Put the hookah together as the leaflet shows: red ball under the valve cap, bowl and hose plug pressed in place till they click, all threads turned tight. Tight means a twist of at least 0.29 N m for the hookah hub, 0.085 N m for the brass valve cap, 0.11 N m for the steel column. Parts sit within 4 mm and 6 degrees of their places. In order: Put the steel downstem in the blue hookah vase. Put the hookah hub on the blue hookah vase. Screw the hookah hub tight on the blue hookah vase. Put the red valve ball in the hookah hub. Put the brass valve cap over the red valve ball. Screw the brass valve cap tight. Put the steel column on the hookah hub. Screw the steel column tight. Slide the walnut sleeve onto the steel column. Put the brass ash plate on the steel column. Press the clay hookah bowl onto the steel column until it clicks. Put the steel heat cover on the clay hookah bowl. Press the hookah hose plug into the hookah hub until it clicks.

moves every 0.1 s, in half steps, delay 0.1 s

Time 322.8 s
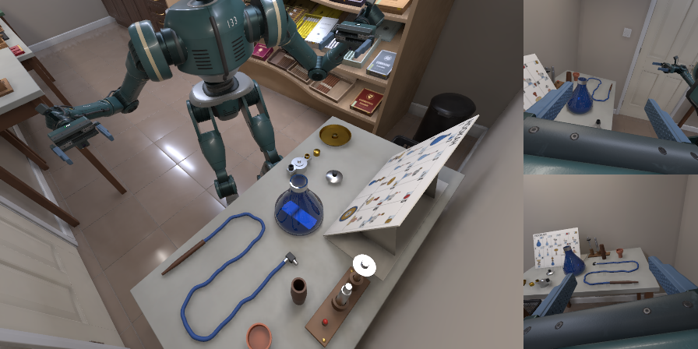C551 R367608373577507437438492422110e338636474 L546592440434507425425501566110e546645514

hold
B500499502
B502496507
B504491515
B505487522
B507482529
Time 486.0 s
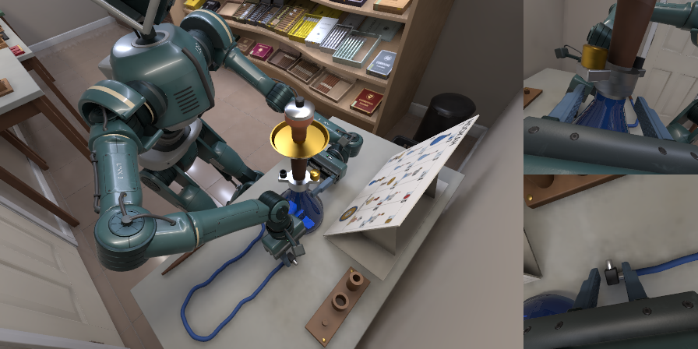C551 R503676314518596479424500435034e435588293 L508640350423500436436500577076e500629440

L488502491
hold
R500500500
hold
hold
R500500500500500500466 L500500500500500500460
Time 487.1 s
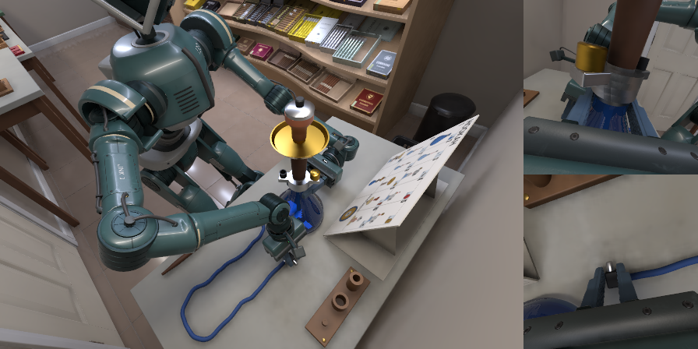C551 R503676314518596479424500434019e435589294 L506641348423500436436500577048e500630440

L500500498500498500490
L502500498500500500490
hold
hold
hold
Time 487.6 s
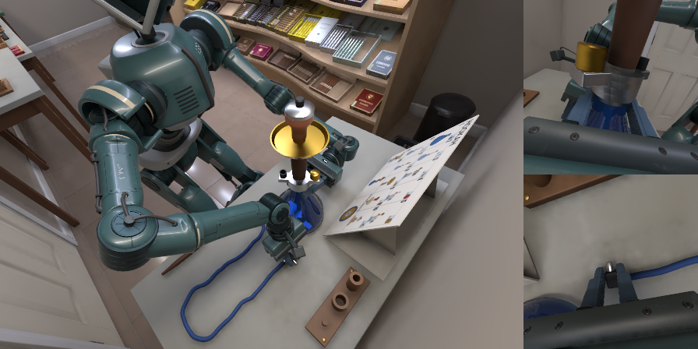C551 R503676314518596479424500434019e435589294 L506641348423500436436500577047e500630440

hold
R500492500
R500480500
R500460500
R500444500
R494432496504504502500
R486426493508508506500
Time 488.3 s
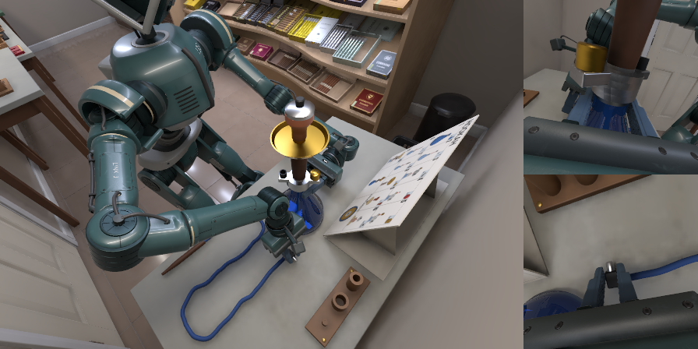C551 R503667314518596479424500435019e431584292 L506641348423500436436500577047e500630440

R475422489513514513500e472462492
R465416486519520515500
R457412482525526517500
R451412479529528520500
R451412479529526518500
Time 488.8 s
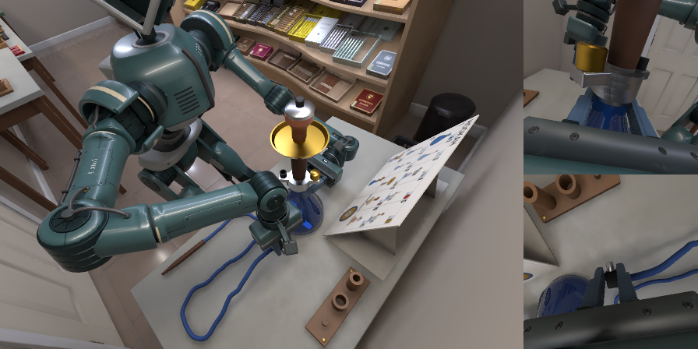C551 R494644310504600494414500448019e420576289 L506641348423500436436500577047e500630440

R453410481531528516500
R457412484533528516500
R461416488533526514500
R468426498533526512500
R477436509536526510500
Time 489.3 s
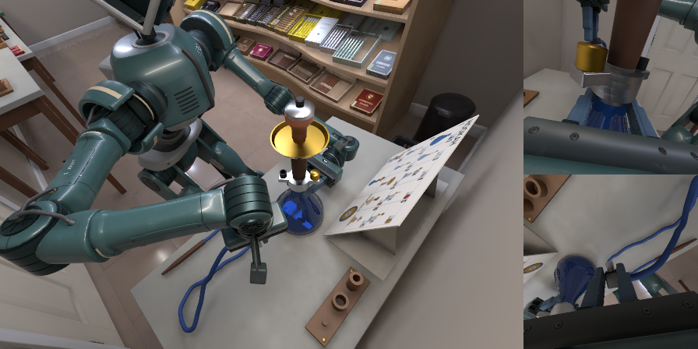C551 R482620306493597524404501471019e410574288 L506641348423500436436500577047e500630440

R489450519540524510500e494496500
R500460530540522508500e498496500
R510474543542520506500
R519484553544518504500
R531496564546518503500
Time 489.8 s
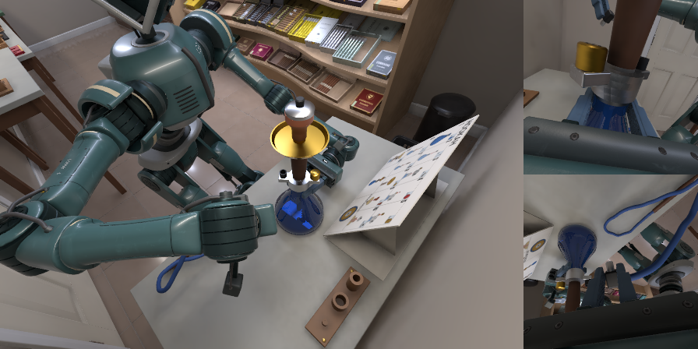C551 R481609314495580559400500491019e410575288 L506641348423500436436500577047e500629440

R540506574546518501500
R546514581546516501500
R550518583548516499500
R550518581546514497500
R544516575542514496500e522526503
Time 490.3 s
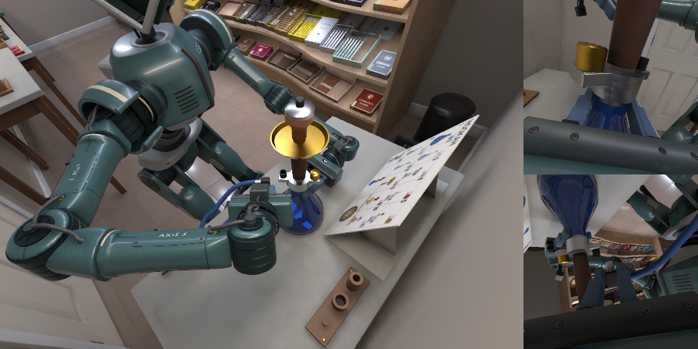C551 R492611335505548588400500506019e415582288 L506641348423500436436500577047e500629440

R535512556532512496500
R522508535520508497500
R509504517
hold
hold
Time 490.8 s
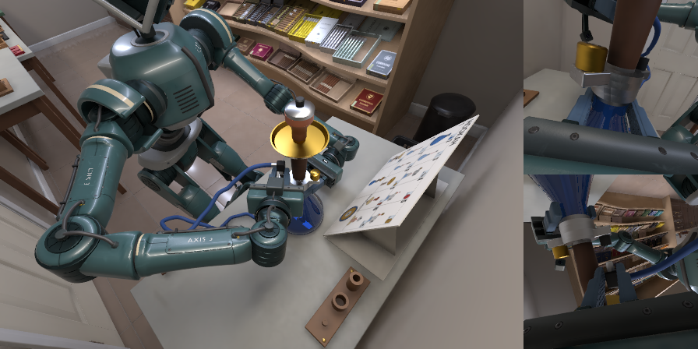C551 R498613346512528595401500513019e418585288 L506641348423500436436500577047e500629440

hold
hold
hold
R502500498502500500500
R502500500
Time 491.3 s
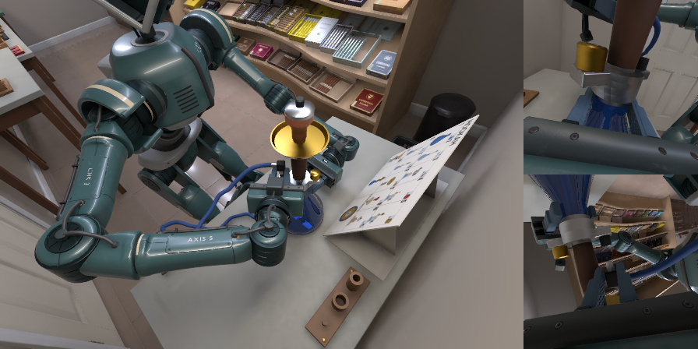C551 R498613346512528595401500513019e418585288 L506641348423500436436500577047e500629440

R502502506
R501506512502502500500
R503510518504502498500
R503514524506500498500
R505516522
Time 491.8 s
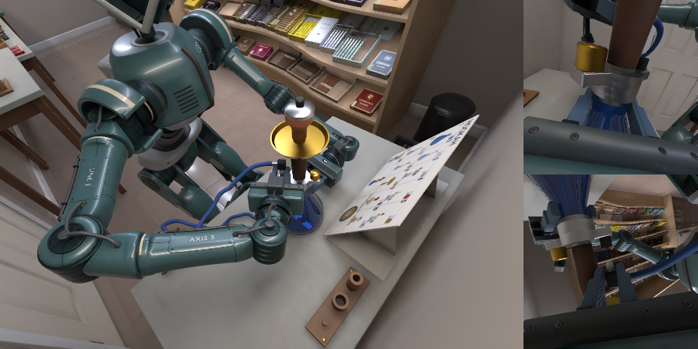C551 R499615349513526596401501514019e419587288 L506641348423500436436500577047e500629440

R503520516504500500500
R502522508
R500522502
R500514498
hold
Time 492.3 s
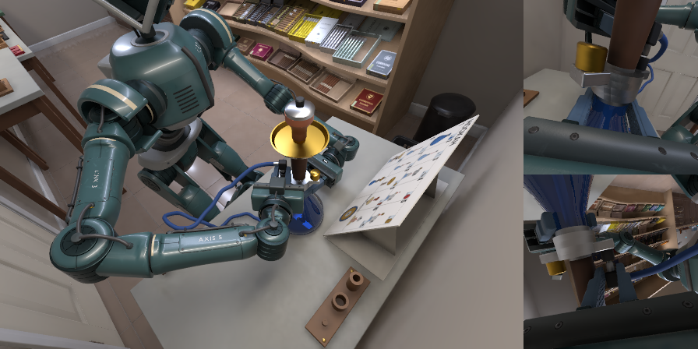C551 R499620352513523596401500513019e420589289 L506641348423500436436500577047e500629440

hold
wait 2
R502502500
R502506500
R500510498
R500514498
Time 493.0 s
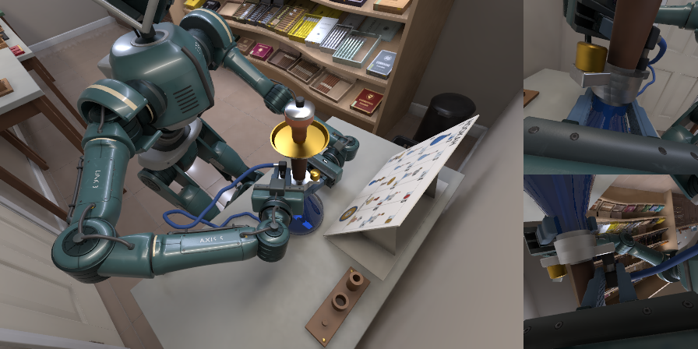C551 R499620352513523596401500513019e420590289 L506641348423500436436500577047e500629439

R502520500
R502526500
R502526500
R502530500
R502532500 L500500498
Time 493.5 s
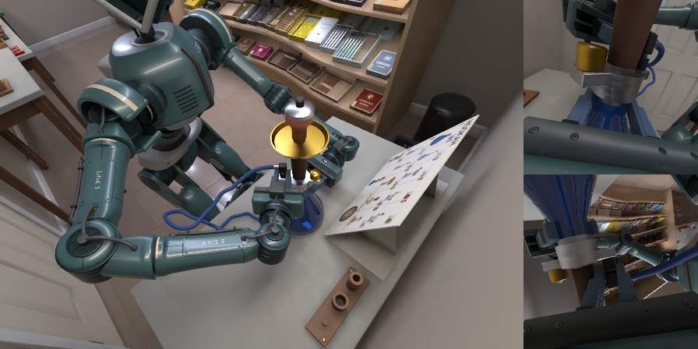C551 R499622351513521597401501513019e421591289 L506641348423500436436500577047e500629439

R502532500
hold
hold
R502526500492502504500
hold
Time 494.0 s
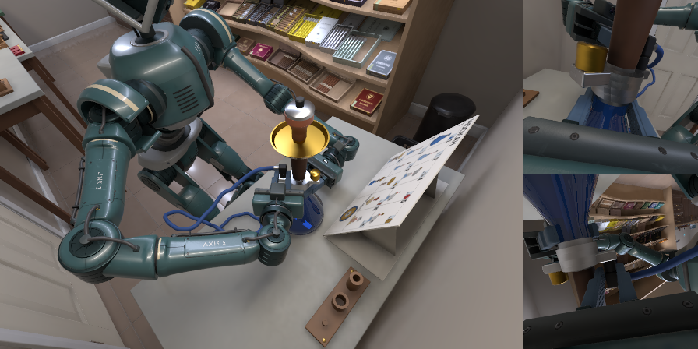C551 R499623351513520597401501513019e421591289 L506641348423500436436500577047e500629439

hold
R502522500
R502518500
R502512500
R502506498
R502502498
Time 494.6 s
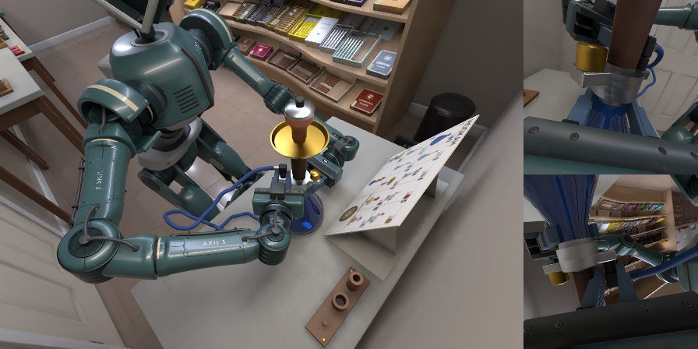C551 R499623352513522597401501513019e421591289 L506641348423500436436500577047e500629440

R502498498
hold
hold
R502500498
R502502500500502500510
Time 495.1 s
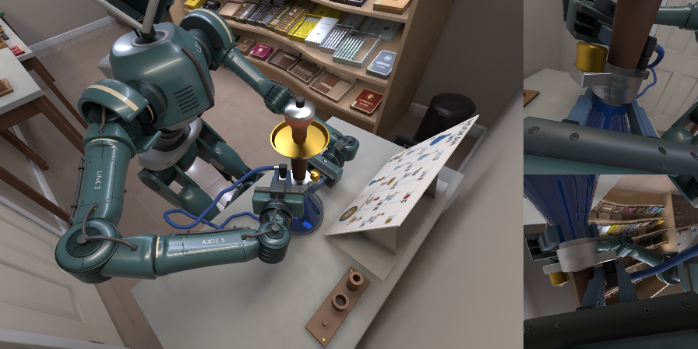C551 R500623351513524596401500513019e421590289 L506641348423500436436500577047e500629440

R500502500500502500504
R500502498
hold
hold
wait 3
R498498492
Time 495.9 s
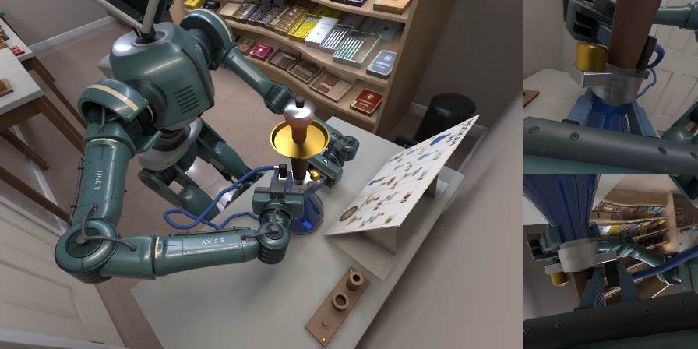C551 R500623351513524596401500514023e420590289 L506641348423500436436500577047e500629440

R497494480
R494488460
R493484446
R491480437
R491480439
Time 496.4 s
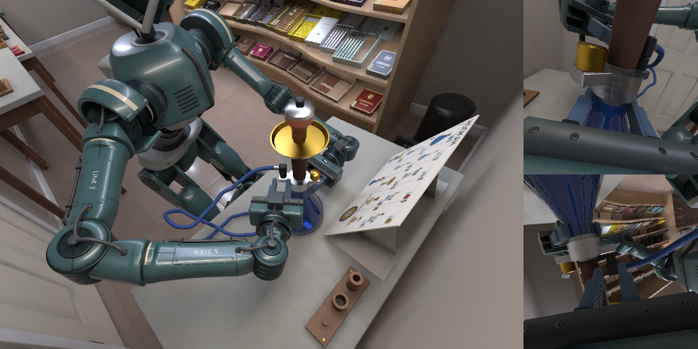C551 R498619340514524596401500514023e418589288 L506641348423500436436500577047e500629440

R494486462
R499496486 Le511498511
Re500492500 Le519492515
Le519486515
Le518480509
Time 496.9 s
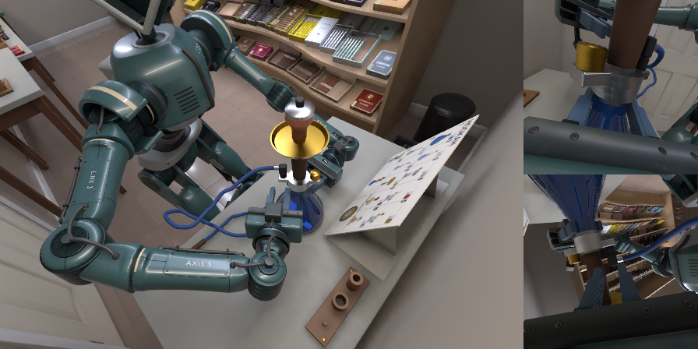C551 R497618335513524596401500514023e417588288 L506641348423500436436500577047e503628442

R498498496498502500527 L500500498500498498500e515484511
R491478475494506502500 L502500498500492498500e511500523
R485454451490512501500 L502500496500484498500e506518540
R479436441484518503500 L504500496500472498500
R475428441480522505500 L506500496500460498500
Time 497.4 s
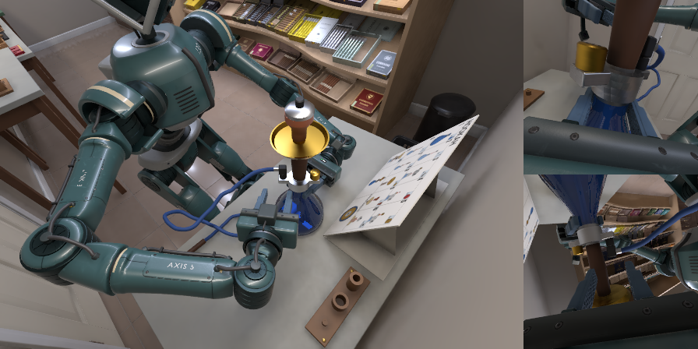C551 R494609326521532592403500522050e409584287 L506641347431500428428500569047e505630451

R475424443480522507500 L508500498500452500500
R475422443480522507500 L508500498500448500500
R477426445480522507500 L508500498498450500500
R479432449482520507500 L508498500498450500500
R482448461486516505500 L508498500498452500500
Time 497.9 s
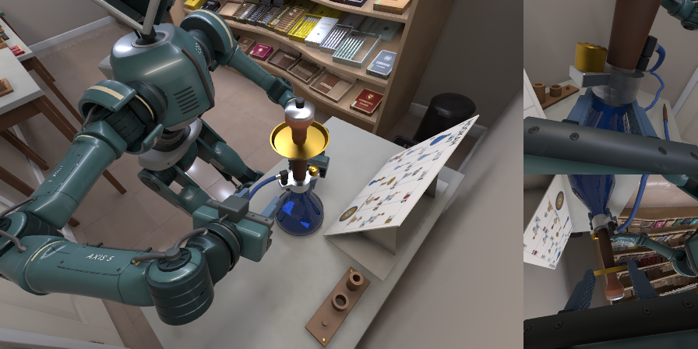C551 R488589311536550578409501542050e397578288 L507641346469501405405500531047e500639470

R489468475492510504500 L508498500498456498500
R495484488 L508496498498460498500
L506496498498462498500
L504494498498464498500e540454504
L504492500496466498500e534458492
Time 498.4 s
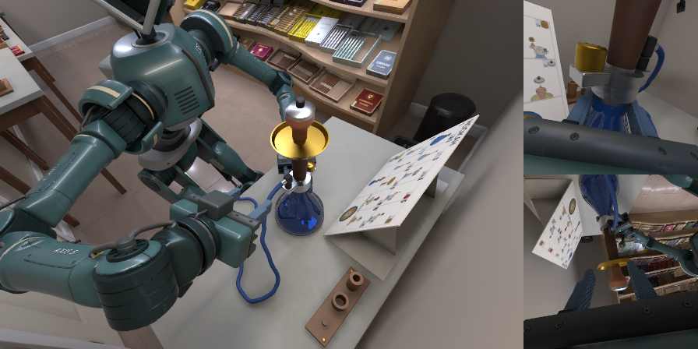C551 R486585308539554575411501546050e396577288 L508641346506501400400500494047e505633477

L506492500496466498500e521474483
L508490500498466498500e509490478
L506490498498466498500e495506474
L506490498498468498500e491512473
L504490500498478498500
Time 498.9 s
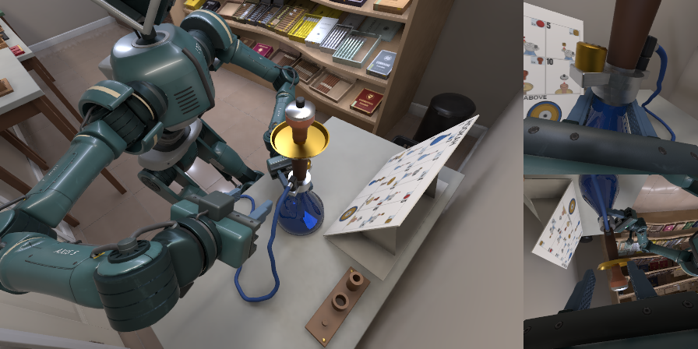C551 R486585308539554575411501546050e396577288 L510641347536501407407500464047e507631471

L504490500498486498500
hold
hold
hold
hold
hold
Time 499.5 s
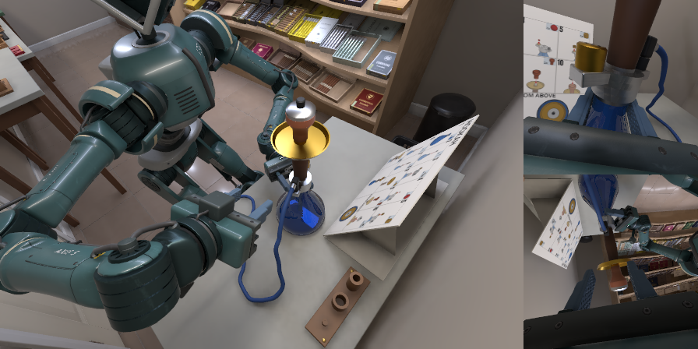C551 R486585308539554575411501546050e396577288 L511641347542502409409501458047e506632469

hold
R498500504
hold
R498498502
R498498500
hold
L500496500
L500500500500500500500
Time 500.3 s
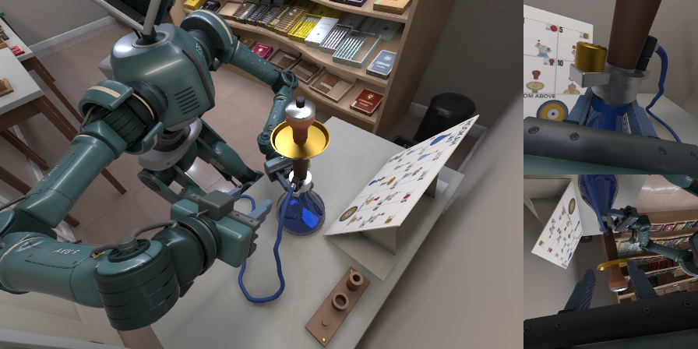C551 R486585308539554575411501546050e396577288 L511641347542501409409501458047e506632469

L500500500502500500528
hold
hold
L502510502
hold
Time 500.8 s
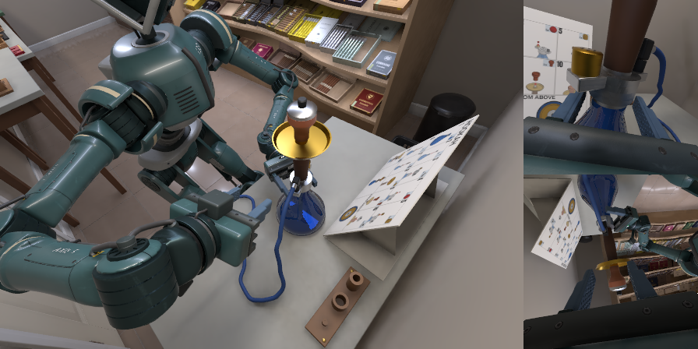C551 R486585308539554575411501546050e396577288 L511640347542502409409501458075e507632469

hold
L498502504
L495500512
L489496523
L484494537
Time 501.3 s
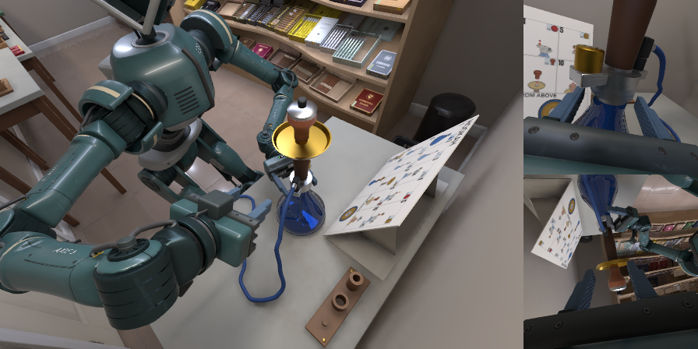C551 R486585308539554575411501546050e396578288 L510640349542502409409501458075e507632472

L477490547
L477488553
L483484555
L493480560
L501474562
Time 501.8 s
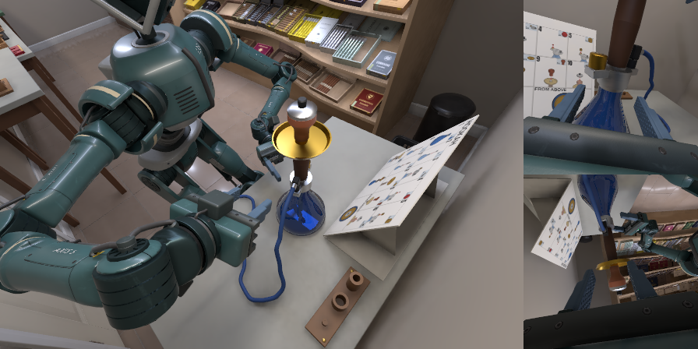C551 R486585308539553575411501546050e396578288 L505637364542502409409501458075e506630485

L509468563
L513470555
L510478539
L505488520
hold
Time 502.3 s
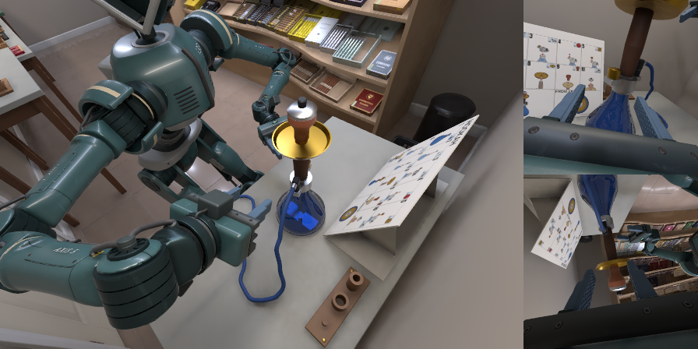C551 R486585308539553575411501546050e396578288 L507630376542502409409501458075e506624498

hold
hold
hold
hold
hold
